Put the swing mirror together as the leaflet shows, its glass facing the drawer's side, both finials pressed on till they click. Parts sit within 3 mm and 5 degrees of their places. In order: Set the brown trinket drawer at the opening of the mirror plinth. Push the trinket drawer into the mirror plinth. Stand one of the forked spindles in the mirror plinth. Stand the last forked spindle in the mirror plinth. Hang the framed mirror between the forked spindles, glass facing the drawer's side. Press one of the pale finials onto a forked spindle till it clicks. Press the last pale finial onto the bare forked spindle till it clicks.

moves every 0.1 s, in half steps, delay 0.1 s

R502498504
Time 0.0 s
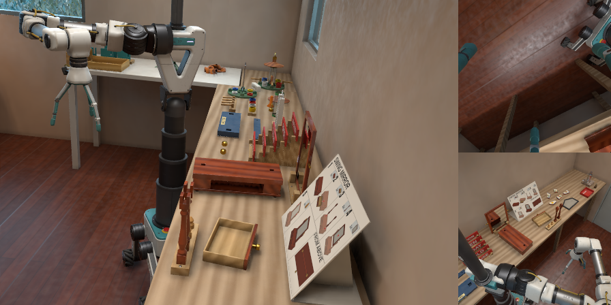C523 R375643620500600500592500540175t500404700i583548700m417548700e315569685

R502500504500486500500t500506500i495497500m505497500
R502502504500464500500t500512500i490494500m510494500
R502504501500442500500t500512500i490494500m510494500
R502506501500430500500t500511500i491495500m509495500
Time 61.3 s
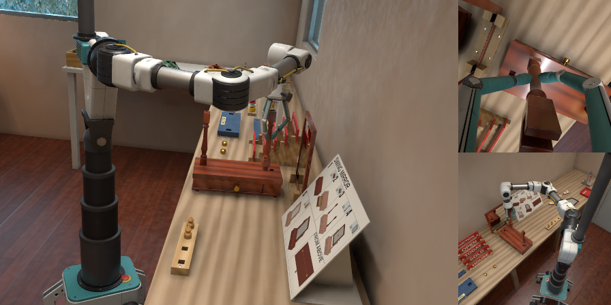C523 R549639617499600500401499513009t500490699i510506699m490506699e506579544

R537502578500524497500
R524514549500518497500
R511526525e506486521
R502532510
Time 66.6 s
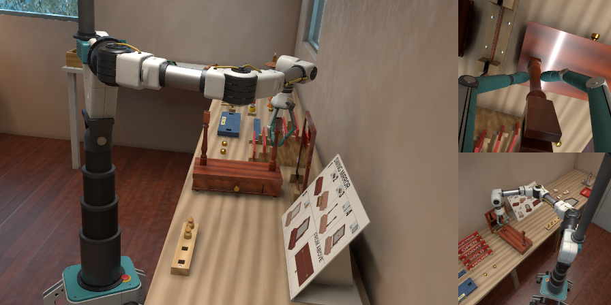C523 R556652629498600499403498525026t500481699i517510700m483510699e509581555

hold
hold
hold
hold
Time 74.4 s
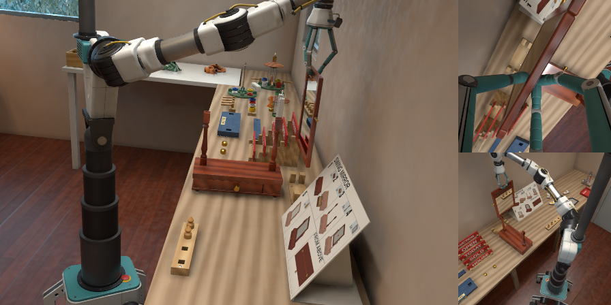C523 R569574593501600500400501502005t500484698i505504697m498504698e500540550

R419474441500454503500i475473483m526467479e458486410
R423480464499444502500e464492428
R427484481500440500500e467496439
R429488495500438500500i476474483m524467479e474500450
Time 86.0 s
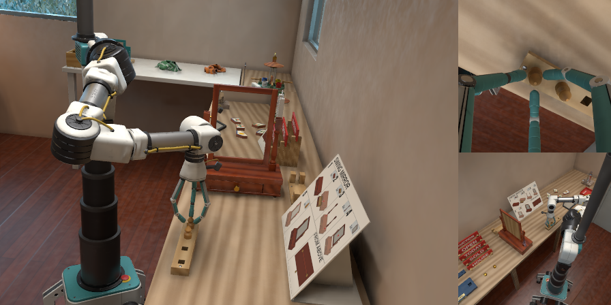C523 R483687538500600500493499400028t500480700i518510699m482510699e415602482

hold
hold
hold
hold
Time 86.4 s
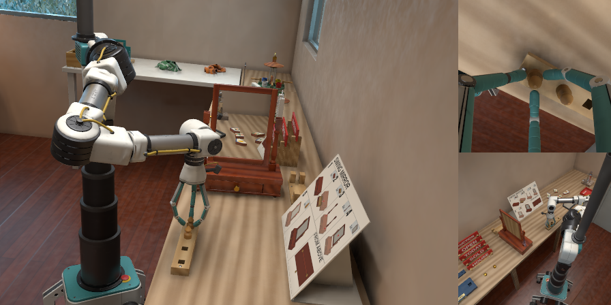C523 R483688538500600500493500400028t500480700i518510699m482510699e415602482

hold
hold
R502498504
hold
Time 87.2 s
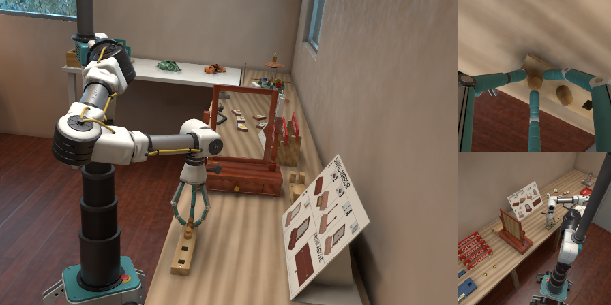C523 R483688538500600500493500400028t500480700i518510699m482510699e415602482

hold
hold
hold
hold
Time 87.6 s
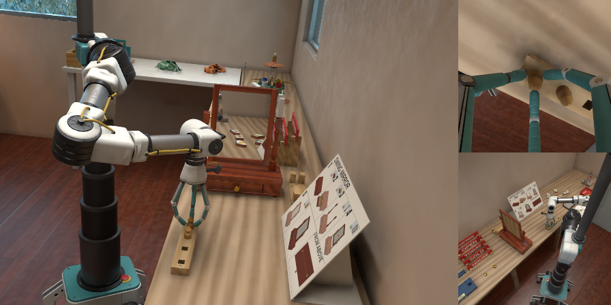C523 R483688538500600500493500400028t500480700i518510699m482510699e415602482

Rt500505500i496498500m504498500
hold
Rt500505500i496498500m504498500
Rt500505500i496498500m504498500
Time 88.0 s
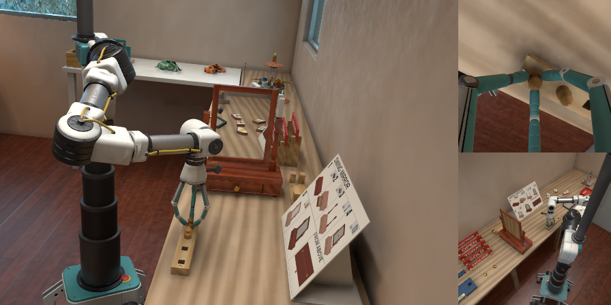C523 R483688538500600500493500400019t500485700i514508699m486508699e415602482

Rt500505500i496497500m504498500
Rt500505500i496497500m504498500
Rt500501500i500499500m504498500
Rt500511496i487492495m513493495
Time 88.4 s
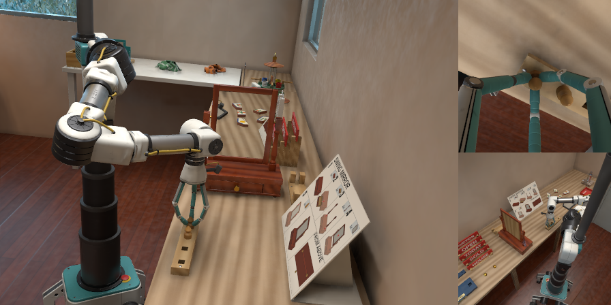C523 R483688538500600500493500400013t500488700i512507700m488507700e415602482

Rt500521491i473485487m526485487
Rt500530486i462479479m535479480
Rt500528487m535479480
Rt500528487
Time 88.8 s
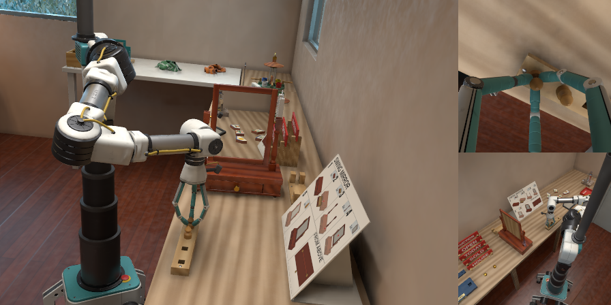C523 R483688538500600500493500400010t500491698i511507700m490507699e415602482

Ri463478479
hold
hold
hold
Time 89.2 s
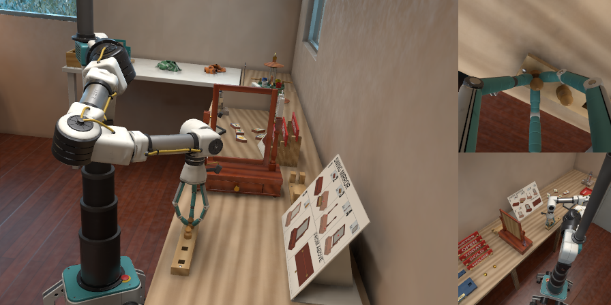C523 R483688538500600500493500400010t500491698i512507700m490507699e415602482

hold
hold
hold
hold
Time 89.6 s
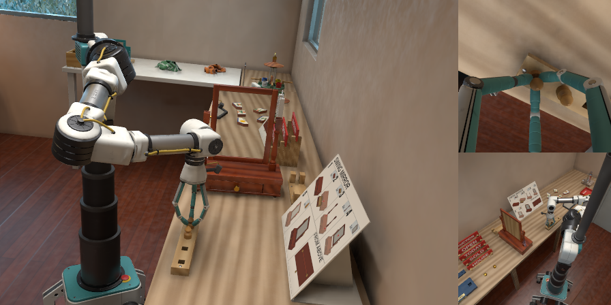C523 R483688538500600500493500400010t500491698i512507700m490507699e415602482

R499482502
R500464503
R502442510500490500500
R505428522500480500500e513492497
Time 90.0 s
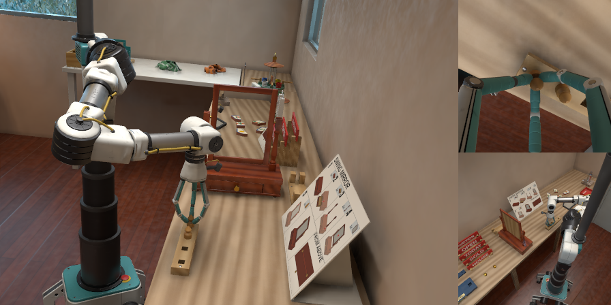C523 R483684538500600500494500400010t500491698i512507700m490507699e415601482

R508412546500466500500e541486498
R510400569500458500500e568482500
R509394589500450500500e594472503
R505394600500446500500e609464507
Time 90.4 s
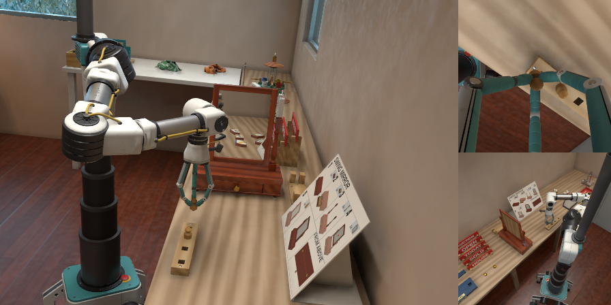C523 R485669547501600500515500401010t500491698i512507700m490507699e425598482

R497398607500442500500e618456515
R490400609500442500500e623446522
R483404611499440502500e629442532
R478406614500440500500
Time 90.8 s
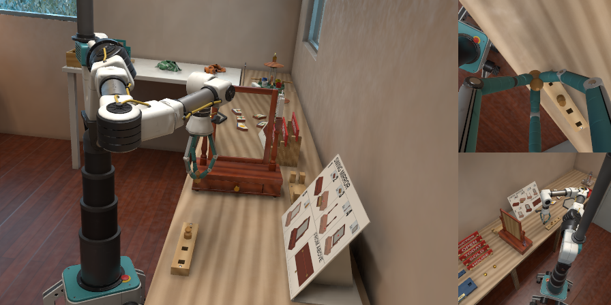C523 R484654564501600500545499411010t500491698i511507700m490507699e446590485

R472406615502440501500
R471408613502442501500
R469408615502444501500
R469410615500444500500
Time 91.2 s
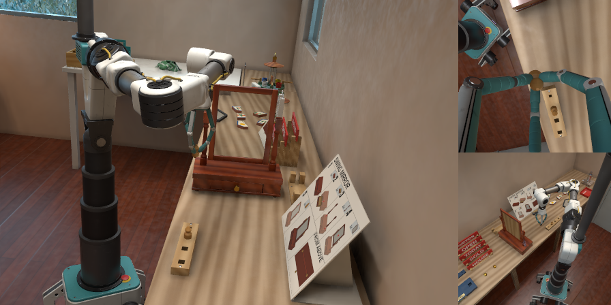C523 R481639582501600500571499430010t500491698i511507700m490507699e468575495

R471410616500446500500
R475410617500446500500
R481408617502448501500
R485408618502450501500
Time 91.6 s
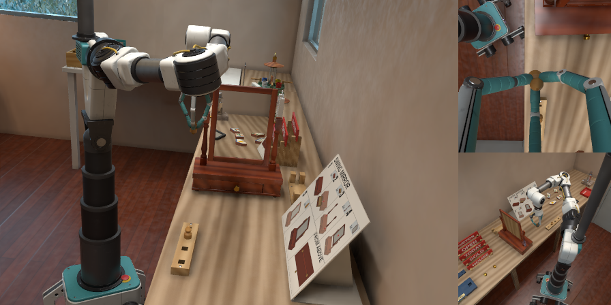C523 R477625600501600500589499454010t500491698i511507700m490507699e485558513

R492410619502452501500e554420610
R501414618500452500500e546424611
R513426615500454500500e537438606
R521442606500456500500e531456594
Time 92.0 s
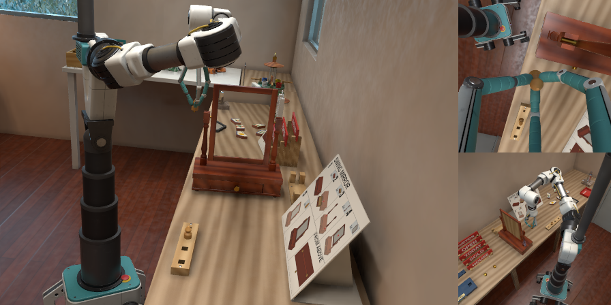C523 R478612618501600500598499478010t500491698i511507700m490507699e494545533

R530472585502462501500e525482567
R535500558500468500500
R534524531
R530538514501488498500
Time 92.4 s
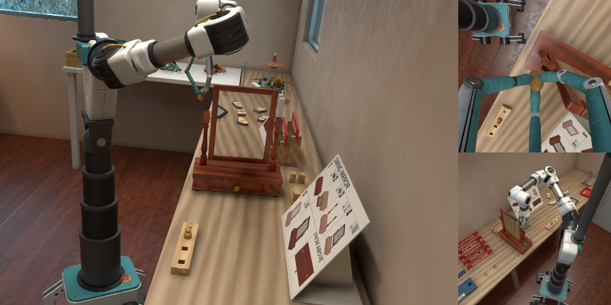C523 R483610629500600499600500497010t500491698i511507700m490507699e498543543

R526540506
R522538502
R514526502
hold
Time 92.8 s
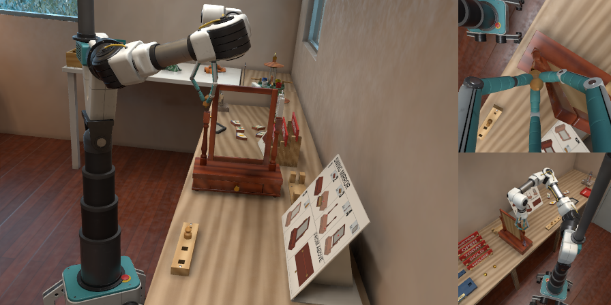C523 R487616630500600500600500499010t500491698i511507700m490507699e499546543

hold
hold
hold
hold
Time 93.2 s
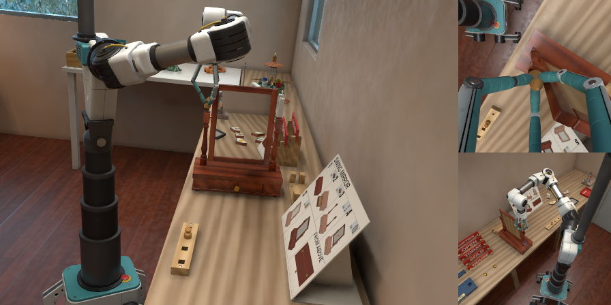C523 R488617630501600500600499499010t500491698i511507700m490507699e500547543

hold
R494498501
hold
R494498501
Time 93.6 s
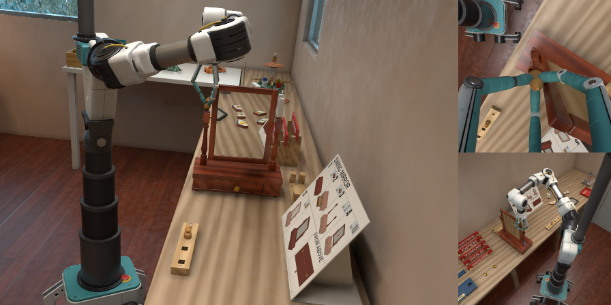C523 R488617630501600500600499499010t500491698i511507700m490507699e500547543

hold
hold
R496500502501500496500
R494502501501500490500
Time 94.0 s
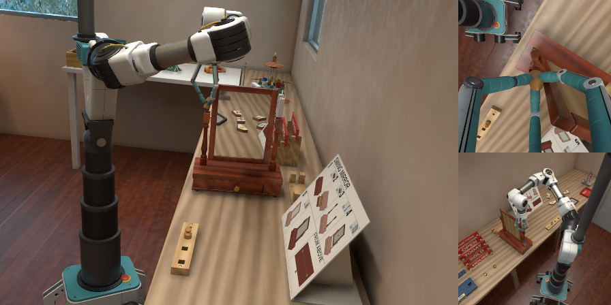C523 R488617630501600500600499499010t500491698i511507700m490507699e499547543

R493506502500500484500
R493508502
R493508502499502492500
R497510500
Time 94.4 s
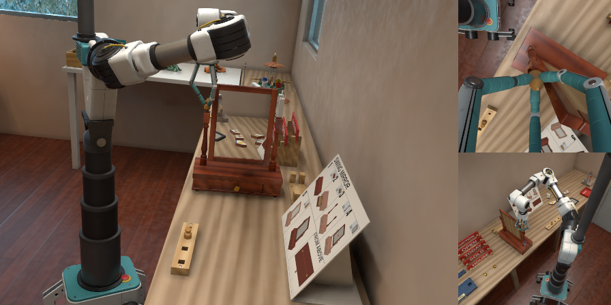C523 R487618630508600500600492499010t500491698i511507700m490507699e499546544

R497510500500500497500
R497512500
R496512502
R496512502
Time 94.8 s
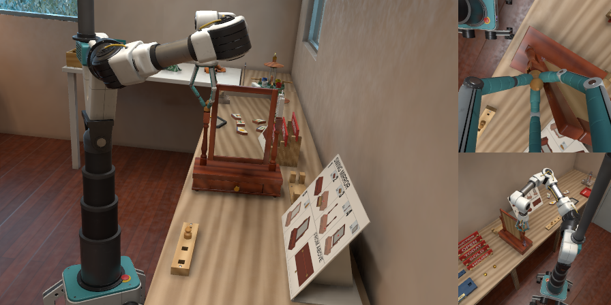C523 R488620630509600500600491499010t500491698i511507700m490507699e500546544

R499510502
R497498500
hold
hold
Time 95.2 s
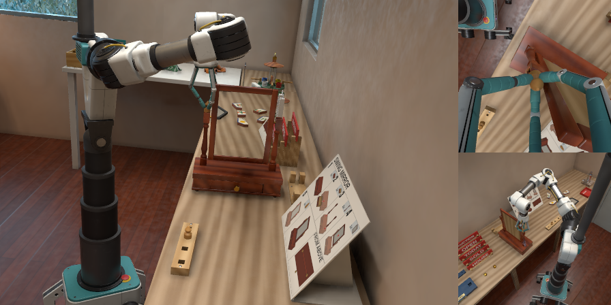C523 R488621630509600500600491499010t500491698i511507700m490507699e500546544

hold
hold
hold
hold
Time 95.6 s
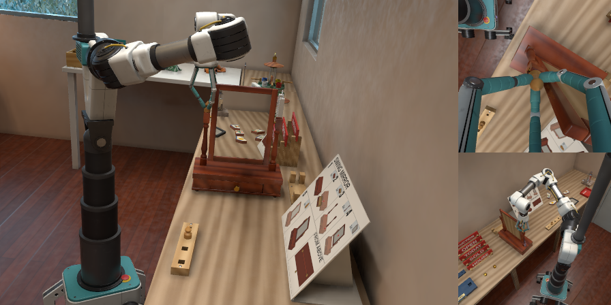C523 R488621630509600500600491499010t500491698i511507700m490507699e500547544

R497504503
R499508502
R497514500
R497518500
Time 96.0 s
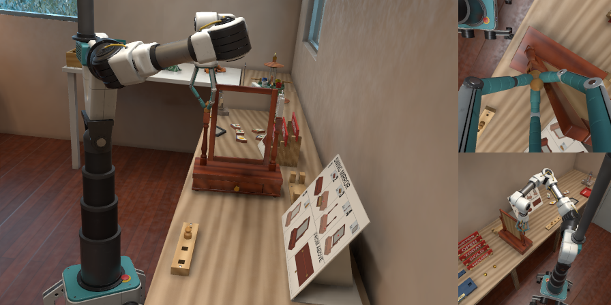C523 R488621630509600500600491499010t500491698i511507700m490507699e500547544

R497524500
R500526500
hold
R500524500
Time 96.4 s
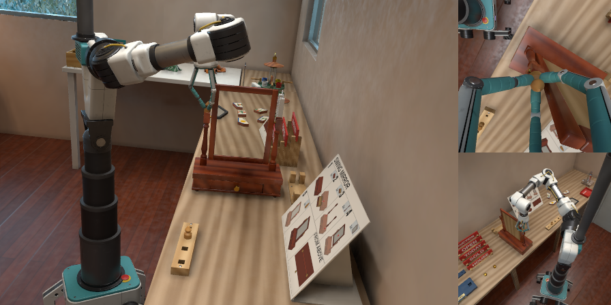C523 R487621630510600501600490499010t500492697i511508699m489508699e500547544

hold
hold
R500516500
R498508499
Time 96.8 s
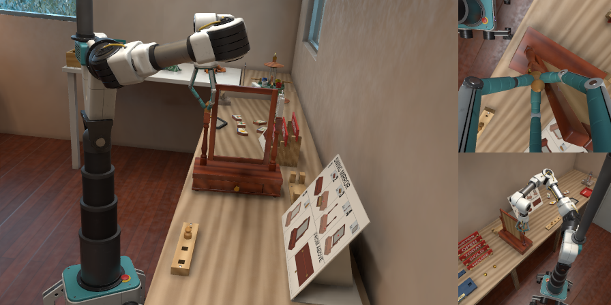C523 R487621630510600501600490499011t500492697i511509699m489508699e500547544

R499498502
R497492500
R496490502
hold
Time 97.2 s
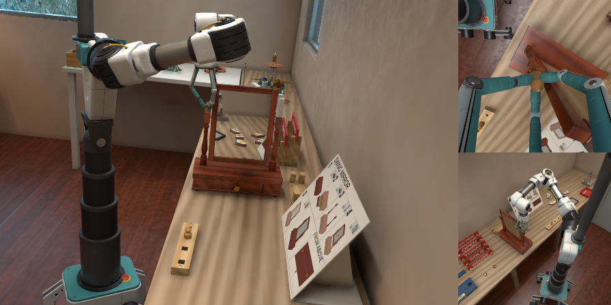C523 R488621630509600500600491499010t500492697i511508700m489507699e500547544

hold
hold
R496494502
hold
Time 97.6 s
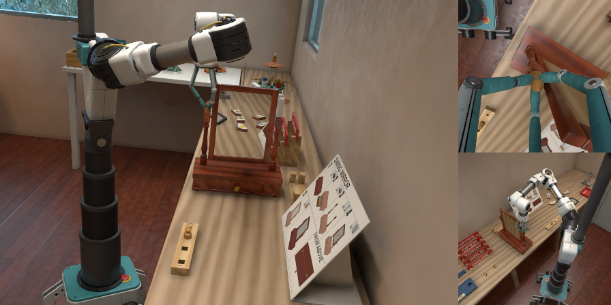C523 R488621630509600500600491499010t500492697i511508700m489507699e500547544

hold
hold
Rt500524490i466479482m533480482
Rt500510495i481488490m518489490
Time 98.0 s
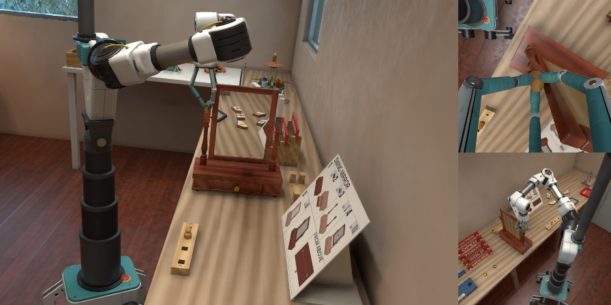C523 R488621630509600500600491499010t500492697i511508700m489507699e500547544

Rt500492501i501499498m499500498
Rt500484502i510504500m490505500
Rt500483503i511506501m488507501
Ri510506501m489506501
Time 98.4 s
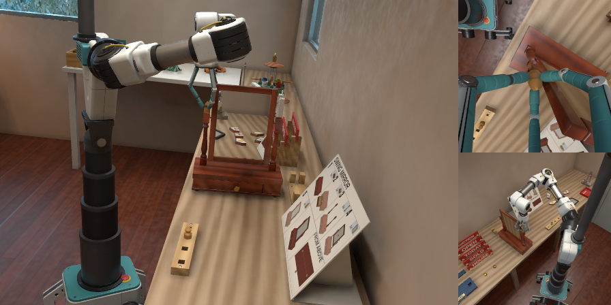C523 R488620630509600500600491499031t500477699i519510699m481511699e500547544

Rt500498500i503502500m497502500
hold
Rm502499500
hold
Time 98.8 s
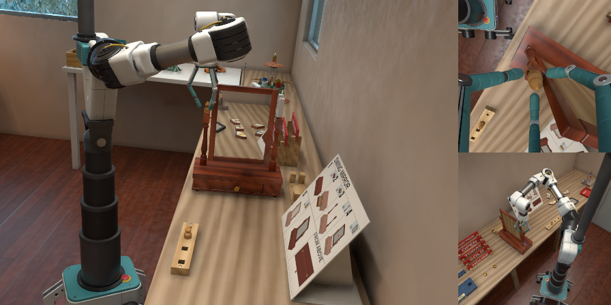C523 R488620630509600500600491499037t500475699i522513699m478513699e500547544

hold
hold
hold
R492478501500500503500t500504500i496498500m503498500
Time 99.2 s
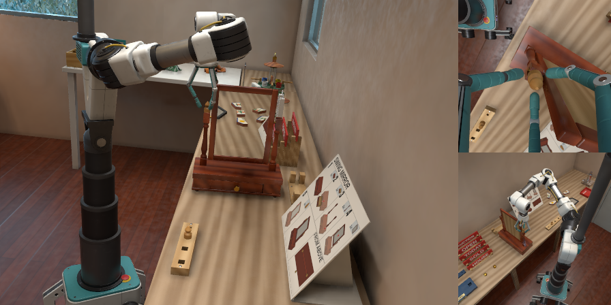C523 R488620630509600500600491499037t500475699i522513699m479512699e500547544

R486460501501500506500t500507498i492495498m508495498
R476442501499500510500t500502500i499499500m501500500e489484491
R467438499498500514500t500503499i496498499m504498499e489484491
R462448492500500513500t500511497i486492496m513493496e489488485
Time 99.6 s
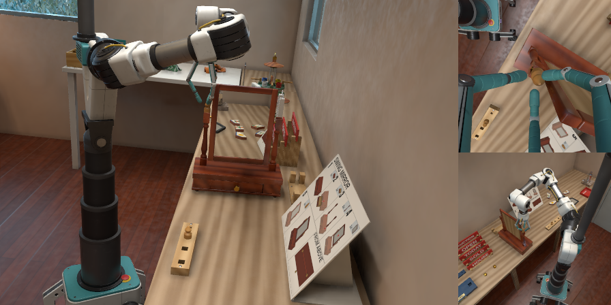C523 R485613630504600500600496499027t500480699i518510699m483510699e499545543

R464466478t500502500i497498500m503498500e487500471
R464494449499502504500t500496502i504503502m495503502e482516443
R464518421500506503500e472534414
R468540398499510502500e463552391
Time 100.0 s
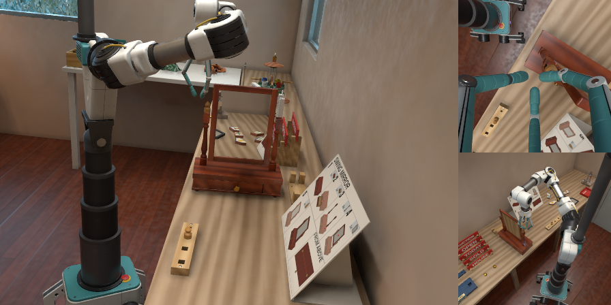C523 R479611624500600500600500498026t500480699i516510699m483510699e496545537

R475554383499514502500e450568372
R485564378499518502500i501500500e438582368
R493570380500522500500e425592365
R502576382500524500500e411598366
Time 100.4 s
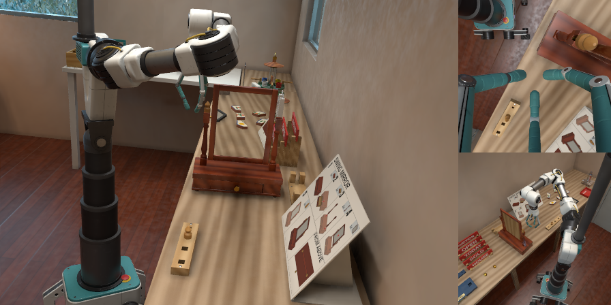C523 R477620605500600500599500489029t500479700i518510700m482511699e488556517

R508580384498524499500
R512580385497524500500
R514580387497524500500
R514582387497524500500
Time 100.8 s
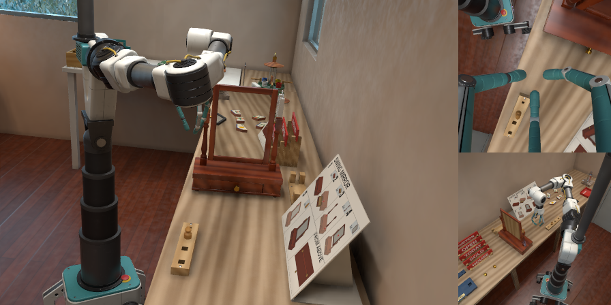C523 R479633586500600500597501476029t500479700i518510700m482511699e472572499

R515582385498524499500
R512582385498522499500
R511580384498520499500e338588438
R506580383498520499500
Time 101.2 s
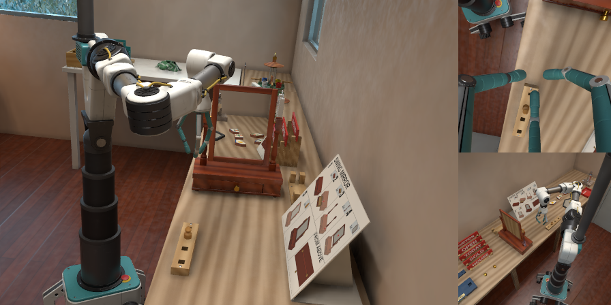C523 R482647568500600500593501464029t500479700i518510700m482511699e450586486

R506580383498518499500
R502580382498518499500e346556478
R499580382498516499500e351550488
R498580381498516499500e360540496
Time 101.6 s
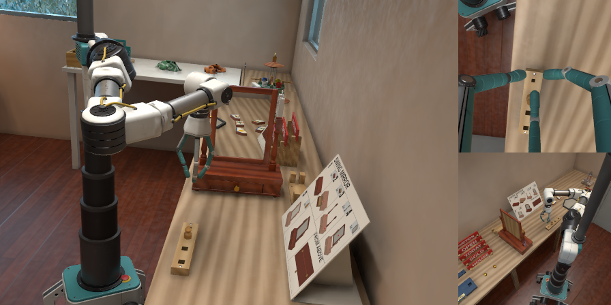C523 R483660549500600501589501455029t500479700i518510700m482511699e426596482

R496578382498516499500e375532503
R494574391498516499500e391522506
R493568403498514499500e414516509
R493558427498512499500e438512508
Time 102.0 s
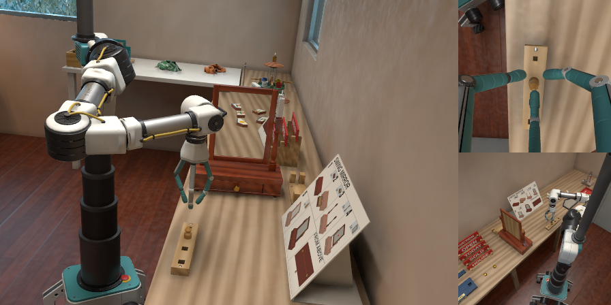C523 R483672531500600501585500448029t500479700i518510700m482511699e408600482

R494550451e462510508
R498552475498506499500e481508505
R498558490e495506503
R498558499e500508503
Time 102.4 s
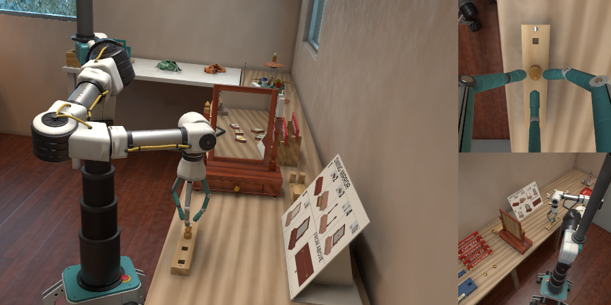C523 R482681524500600500583500444029t500479700i518510700m482511699e403601483

R499554502e503510503
R500538503500500500500
hold
hold
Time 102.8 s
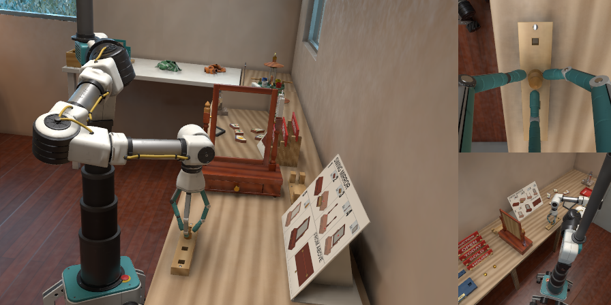C523 R482688524500600500583500444029t500479700i518510700m482511699e404603483

R499500502
hold
hold
hold
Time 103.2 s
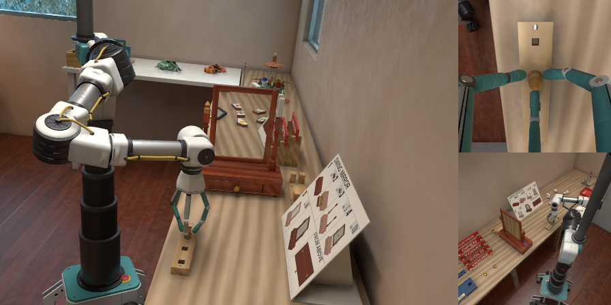C523 R482688524500600500583500444029t500479700i518510700m482511699e404603483

hold
R503498503
hold
hold
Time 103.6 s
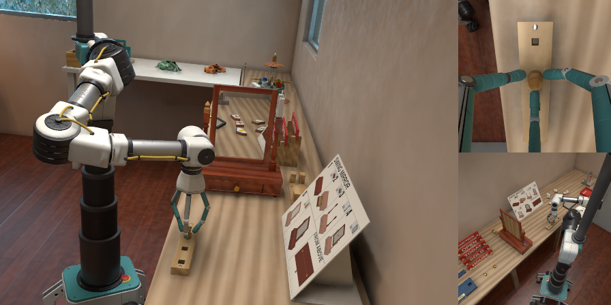C523 R482688524500600500583500444029t500479700i518510700m482511699e404602483

hold
hold
Rt500503500i497499500m502499500
Rt500506500i495497500m504497500
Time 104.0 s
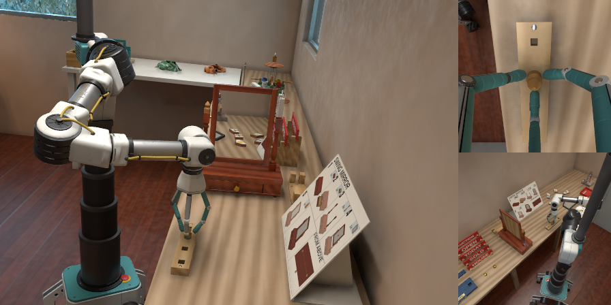C523 R482688524500600500583500444028t500480700i518510700m482511699e404602483

hold
Rt500506500i496497500m504497500
Rt500506500i495497500m504498500
Rt500506500m504498500
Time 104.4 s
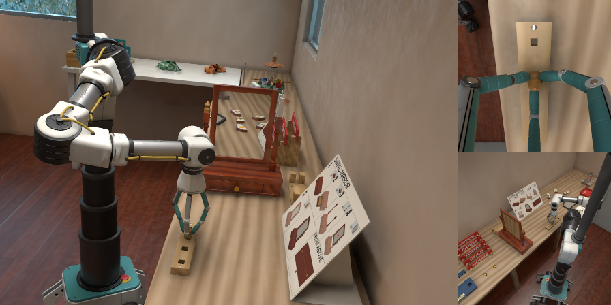C523 R482688524500600500583500444016t500487700i513507700m486507700e404602483

Rt500502499i498499499m502499499
Rt500507497i491495496m509495496
hold
Rt500509498i490494497m510495497
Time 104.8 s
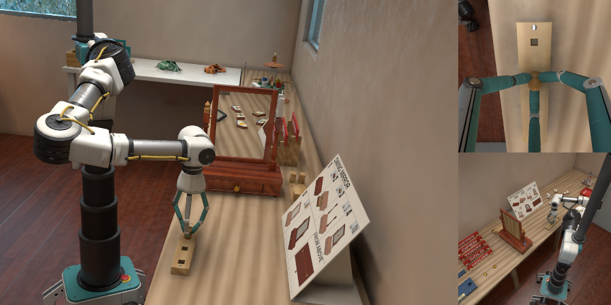C523 R482688524500600500583500444012t500489699i511506699m488507699e404602483

Rt500509497i489494496m511494496
Rt500510497i487493496m512493496
Rt500511496i486492494m514492495
Rt500512496i484491494m515491494
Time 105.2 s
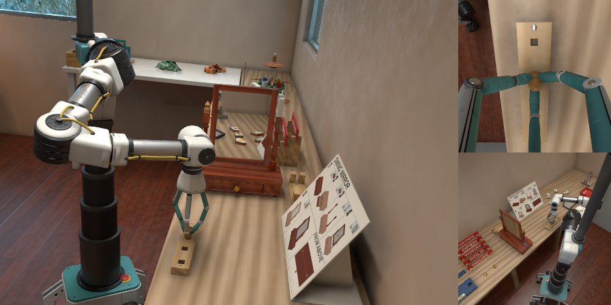C523 R482688524500600500583500444011t500490699i511506699m488507699e404602483

Ri483490493m517490493
R499496502t500513495i481490492m518489492
R499482502t500515495i480489492m520489492
R500466503t500515494i479488490m521488491e497500500
